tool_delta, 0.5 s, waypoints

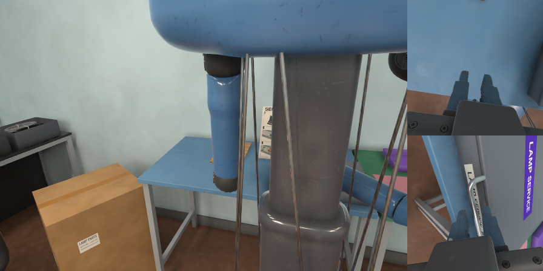R 424 580 862, 22 76 61, 26 -65 72, 24. L 114 514 1071, 9 97 24, 94 0 -34, 22. Base. Camera 647, -2 35 94, 100 6 0

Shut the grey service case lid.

R453533438520500500500 L500500500 B500500500
